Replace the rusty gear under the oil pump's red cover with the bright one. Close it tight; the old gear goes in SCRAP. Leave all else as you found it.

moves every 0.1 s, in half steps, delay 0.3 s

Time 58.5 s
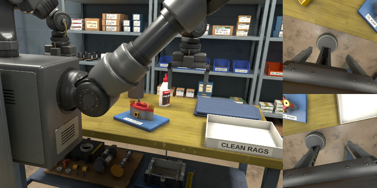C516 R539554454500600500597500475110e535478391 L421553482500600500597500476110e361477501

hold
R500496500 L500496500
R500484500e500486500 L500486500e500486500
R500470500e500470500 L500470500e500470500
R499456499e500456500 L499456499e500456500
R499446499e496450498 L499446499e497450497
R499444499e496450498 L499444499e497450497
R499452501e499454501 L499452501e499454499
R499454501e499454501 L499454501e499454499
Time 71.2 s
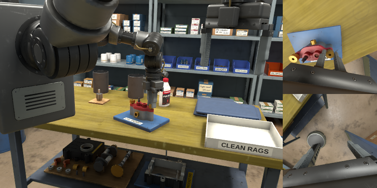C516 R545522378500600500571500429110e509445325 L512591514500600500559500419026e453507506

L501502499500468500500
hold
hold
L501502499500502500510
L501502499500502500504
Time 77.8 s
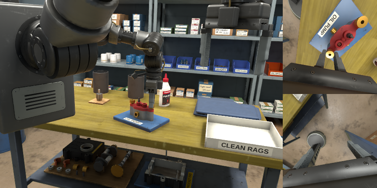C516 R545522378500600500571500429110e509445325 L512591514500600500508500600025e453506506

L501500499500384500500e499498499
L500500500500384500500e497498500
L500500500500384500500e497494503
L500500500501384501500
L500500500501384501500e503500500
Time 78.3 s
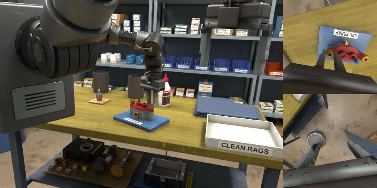C516 R545522378500600500571500429110e509445325 L512591514500600500419500559025e453507506

L500500500500384500500e499500499
L500500500500384500500e499498499
Re500502500 L500502500500382500500e501500499
L500502500500384500500e497498497
L500502500500386500500e499504499
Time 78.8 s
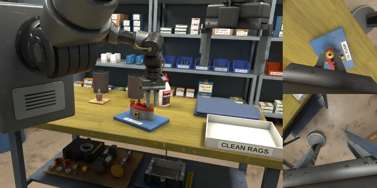C516 R545522378500600500571500429110e509445325 L512591514500600500407500464025e453506506

L500502500499386501500e501500499
L500502500499384501500e503502500
L500502500500382500500e500502500
L500502500500382500500e500506500
L501502499500384500500
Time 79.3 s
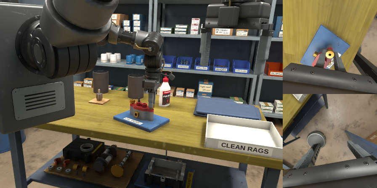C516 R545522378500600500571500429110e509445325 L512591514500600500490500400025e452506506

L501502499500386500500
L501502499500392500500
L501502499500406500500
L501502499499434499500
L501502499499468499500
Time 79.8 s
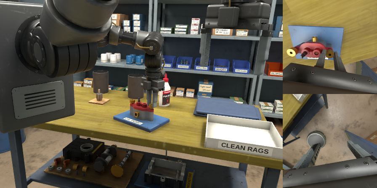C516 R545522378500600500571500429110e510445325 L512591514500600500579500439025e453510505

hold
hold
L501502499500500500510
L501502499500500500505
hold
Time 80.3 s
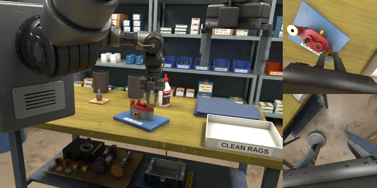C516 R545522378500600500571500429110e510445325 L512590514500600500596500473025e453511505

L500500500
hold
hold
L499498501500504500500
L500490500500518500500e498486504
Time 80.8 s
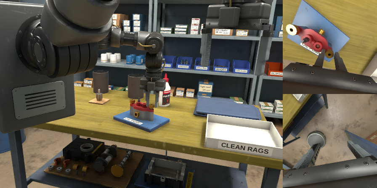C516 R545522378500600500571500429110e510445325 L512591514500600500596500474030e454511505

L500480500500538500500e495470510
L500482500500570500500e494460508
L499490501500600500500
L497496500499616501500
L499498501499618501500
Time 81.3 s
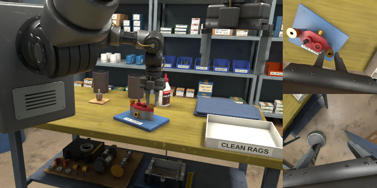C516 R545522378500600500571500429110e509445325 L512588514500600500590500457030e453506506

L500500500500620500500
L500500500500620500500
L499500499500620500500
L500498500499620499500e499486499
L500500500499620499500e499496501
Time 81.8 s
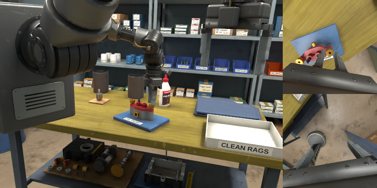C516 R545522378500600500571500429110e509445325 L512588514500600500522500403030e452502506

L500500500500620500500e500502500
L499500501500620500500e500500500
L500500500500620500500e501502499
L500500500500618500500e501502499
L500500500500622500500e501504499
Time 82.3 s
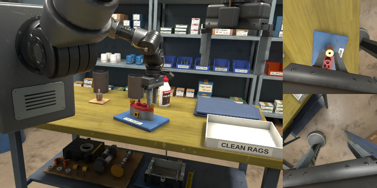C516 R545522378500600500571500429110e509445325 L512588514500600500426500432030e452499506

L500498500500620500500e500500500
L500500500500622500500e500500500
L500500500500620500500e499496501
L500500500500620500500e499496501
L500500500500620500500e499496501
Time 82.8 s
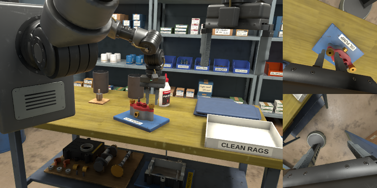C516 R545522378500600500571500429110e509445325 L512588514500600500404500529030e452499506

L499500501500622500500e500500500
L499500501500620500500e498504504
L500500500500620500500e498502504
L500500500500620500500e500500500
L500500500500620500500e500498500
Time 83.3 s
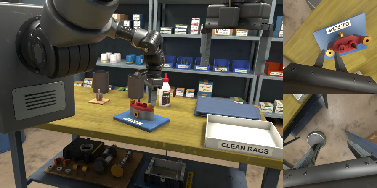C516 R545522378500600500571500429110e509445325 L512588514500600500478499598030e452498505

L500498500499620501500e500500500
L500498500499620501500e500500500
L500500500500620500500
L500500500500620500500e497484500
L499500501500622500500
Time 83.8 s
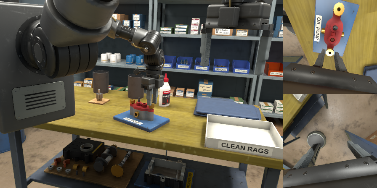C516 R545522378500600500571500429110e509445325 L512588514500600501573500568030e452498506

L497504500499614501500
L499510499500590500500
L500516500500560500500
L500514500500530500500
hold
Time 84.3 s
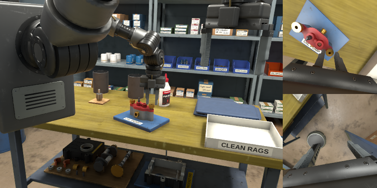C516 R545522378500600500571500429110e509445325 L512588514500600500593500464030e452494504

hold
hold
L499500501499498499470
hold
L500500500500500500500
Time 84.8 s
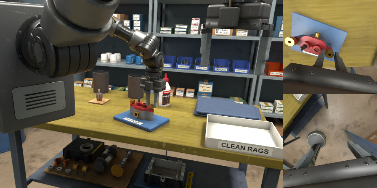C516 R545522378500600500571500429110e509445325 L512590514500600500584500446030e452494504

hold
L500500500500484500500
L500500500500456500500
L500500500500426500500
L500500500500404500500
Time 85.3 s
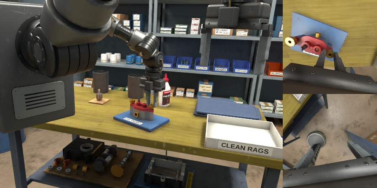C516 R545522378500600500571500429110e509445325 L512590514500600500586500450026e452494504

L501500499500390500500
L501500499500384500500e501536510
L501500499500384500500
L500500500500382500500
L500500500500382500500
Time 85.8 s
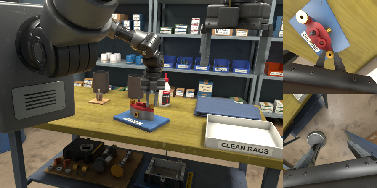C516 R545522378500600500571500429110e509445325 L512590514500600500598500518026e452498505

L500500500500386500500
L500500500500386500500e503514500
L500500500500384500500e501504499
L500500500500386500500e500496497
L500500500500384500500e500500500
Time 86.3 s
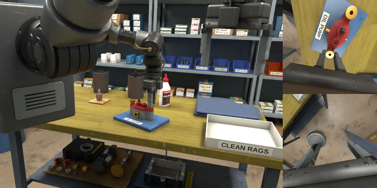C516 R545522378500600500571500429110e509445325 L512590514500600500536500593026e453506506

L501500499500384500500e501502499
L501500499500384500500e501500499
L501500499500384500500e501498501
L500500500500384500500e500498503
L500500500500384500500e499496501
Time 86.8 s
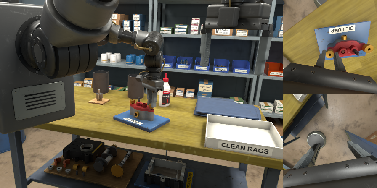C516 R545522378500600500571500429110e509445325 L512590514500600500441500581026e453506506

L500500500500386500500
L500500500500384500500e500504500
L501500499500382500500e501500499
L501500499500384500500e500494497
L501502499500384500500e500498500
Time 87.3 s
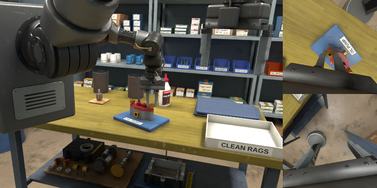C516 R545522378500600500571500429110e509445325 L512590514500600500401500483026e453506506

L501502499500384500500e500502500
L501502499500382500500e500504500
L501502499500384500500e500502500
L501502499500384500500e500502500
L501502499500384500500e500498500
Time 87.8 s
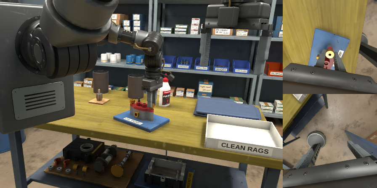C516 R545522378500600500571500429110e509445325 L512590514500600500453500412026e453506506

L501502499500384500500
L501502499500384500500
L501502499500384500500e503518497
L501502499500394500500
L501502499500406500500
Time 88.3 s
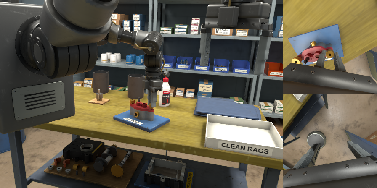C516 R545522378500600500571500429110e509445325 L512590514500600500550500413026e453506506

L501500499500436500500
L501496499500468500500
L501494499
hold
hold
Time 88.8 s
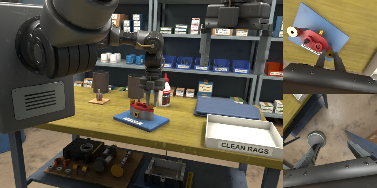C516 R545522378500600500571500429110e509445325 L512590514500600500596500473026e453510505

L501494499500502500510
L501494499500502500504
hold
L497498500500500500500
L499498501500502500500
L499494501500516500500
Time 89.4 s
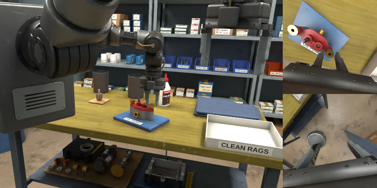C516 R545522378500600500571500429110e509445325 L512589514500600500596500473036e453510505

L500490500500536500500e497480500
L500490500500566500500e495470507
L497492500500590500500
L497496500500604500500
L499498501499606501500
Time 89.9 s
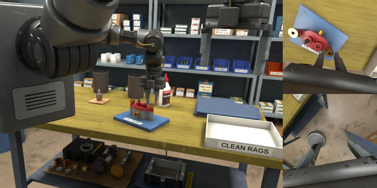C516 R545522378500600500571500429110e509445325 L512588514500600500590500457030e453506506

L500500500499606501500
L500500500500606500500
L500500500500608500500
L499500501500606500500
L500498500499606499500e499486499
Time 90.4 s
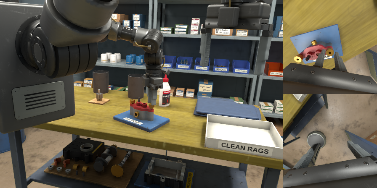C516 R545522378500600500571500429110e509445325 L512587514500600500533500405030e452502506

L499500499499604499500e499496501
L500502500500604500500e500502500
L500504500500600500500e501506499
L500510500500582500500
L500516500500556500500e501512501
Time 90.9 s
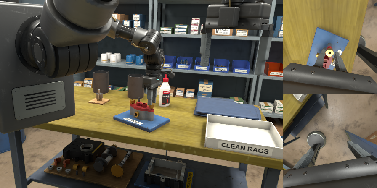C516 R545522378500600500571500429110e509445325 L512587513500600500436500423030e452499506

L500514500500530500500e501512501
Le501510501
hold
hold
hold
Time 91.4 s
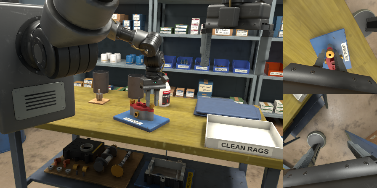C516 R545522378500600500571500429110e509445325 L512590514500600500406500466030e452501506

L499498501500500500470
hold
hold
L500500500
hold
hold
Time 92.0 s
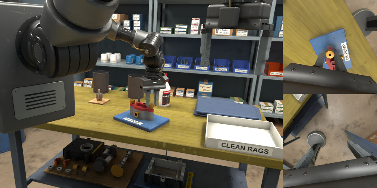C516 R545522378500600500571500429110e509445325 L512590514500600500406500466026e452501506

L500500500500484500500
L500500500500456500500
L500500500500426500500
L500500500500404500500
L500500500500392500500
L500500500500386500500e500510500
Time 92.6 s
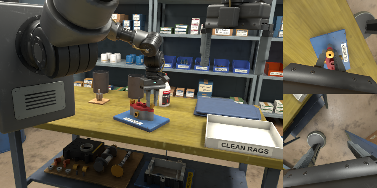C516 R545522378500600500571500429110e509445325 L512590514500600500411500455026e452502506

L500500500500386500500e499500499
L500500500500386500500e499498499
L500500500500386500500e500502503
L500500500500386500500e500504500
L499500499500384500500e499504499
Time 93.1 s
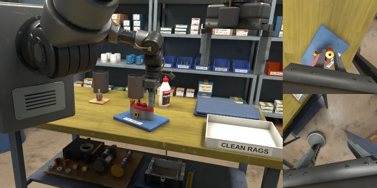C516 R545522378500600500571500429110e509445325 L512590514500600500492500400026e452505506

Re496502501 L499500499500384500500
L500500497500394500500
L500500497500408500500
L500500497499436501500
L500496497499468501500
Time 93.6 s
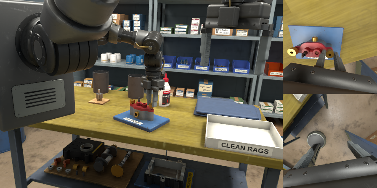C516 R545522378500600500571500429110e510445325 L512590514501600500573500431026e452507507

L500494497
hold
hold
hold
L500494497500502500510
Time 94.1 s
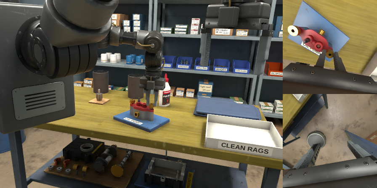C516 R545522378500600500571500429110e509445325 L512590514500600500596500473026e453510506

L500494497500502500504
hold
hold
L499500501
hold
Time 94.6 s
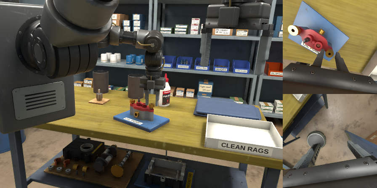C516 R545522378500600500571500429110e509445325 L512589513501600500596500472035e453509506

L499498501500502500500
L500494500500516500500
L500490500500536500500
L500490500500568500500e498478504
L500494500500594500500e497474503
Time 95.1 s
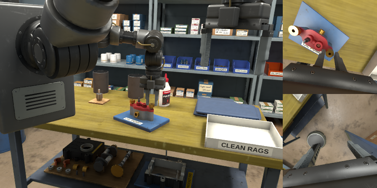C516 R545522378500600500571500429110e509445325 L512589514500600500596500471030e453509506

L499496501500608500500
L497500500500612500500
L499498501500610500500
L500500500500610500500
L500498500500612500500
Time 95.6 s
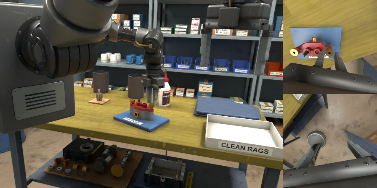C516 R545522378500600500571500429110e509445325 L512587514500600500545500411030e452503507

L499500499500612500500
L500500500500610500500e499486499
L500500500500610500500e500494497
L500500500500610500500e500500500
L500500500500612500500e500500500
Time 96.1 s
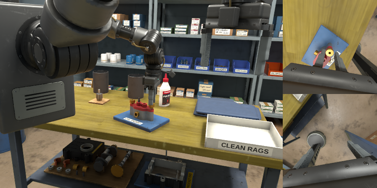C516 R545522378500600500571500429110e509445325 L512587514500600500452500412030e452499506

L500500500500610500500e500500500
L500502500500606500500e500502500
L500510500500586500500
L500516500500558500500e503516500
L499514501500528500500e501512501
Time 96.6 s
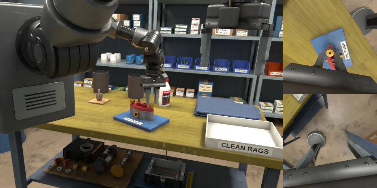C516 R545522378500600500571500429110e509445325 L512587514500600500402500479030e452498506

L499506501500510500500e500506503
hold
hold
hold
L500500500500500500470
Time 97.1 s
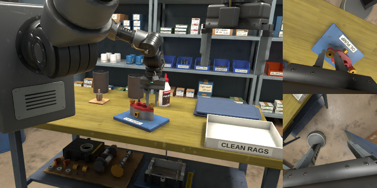C516 R545522378500600500571500429110e509445325 L512590514500600500401500515030e452500506

hold
hold
hold
L500500500500484500500
L500500500500456500500
L500500500500424500500
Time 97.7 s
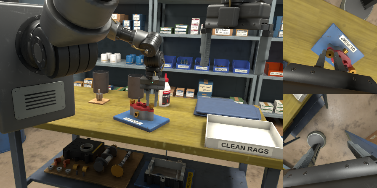C516 R545522378500600500571500429110e509445325 L512590514500600500401500515025e452500506

L500500500500400500500
L500500500500386500500
L500500500500382500500e501514501
L500500500500380500500e500502503
L500500500500382500500e499496501
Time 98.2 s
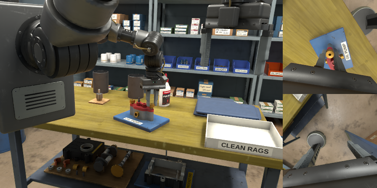C516 R545522378500600500571500429110e509445325 L512590514500600500408500461025e453504506

L500500500500382500500e500500503
L500500500500382500500e500500503
L500500500500382500500e500502503
L500500500500382500500e500502503
L500500500500382500500e500502500
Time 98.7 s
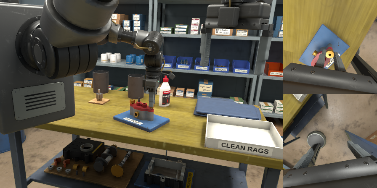C516 R545522378500600500571500429110e509445325 L512590514500600500497500400025e453505506

L500500500500380500500
L500500500500392500500
L500500500500406500500
L499498499500434500500
L499494499500466500500
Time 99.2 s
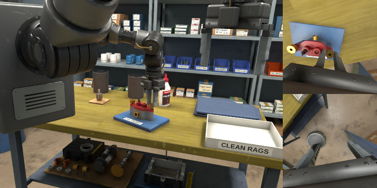C516 R545522378500600500571500429110e509445325 L512590514500600500578500438025e453506506

hold
L500494500
L500498500
hold
hold
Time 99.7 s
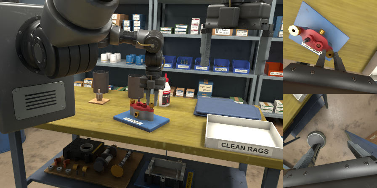C516 R545522378500600500571500429110e509445325 L512589514500600500596500472025e453509506

L499486499500514500500
L499476493500526500500
L497480481500538500500
L496496469500550500500e492478512
L495512462500574500500e492474510
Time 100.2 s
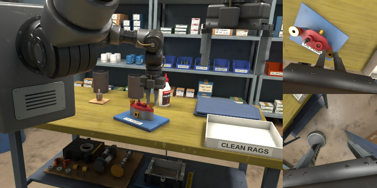C516 R545522378500600500571500429110e509445325 L512587513500600500594500466025e453508506

L493520463500598500500
L494526467500610500500
L497530470499614499500
L497534473499614501500
L495536477500612500500
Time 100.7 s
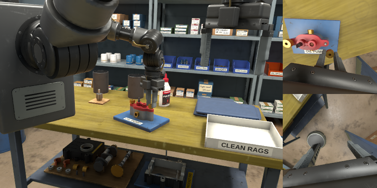C516 R545522378500600500571500429110e509445325 L511589505500600500549500413025e452502507

L497538481500612500500
L498540486499606499500e504518496
L498542491500584500500e504534499
L499540496500554500500e504540499
L499534499500526500500
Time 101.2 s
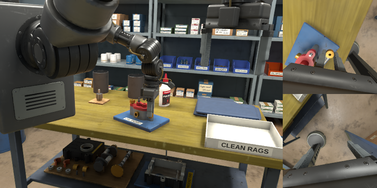C516 R545522378500600500571500429110e509445325 L510599499500600500455500411025e453504505

L501520501
L499512501
hold
L500502500500500500500
hold
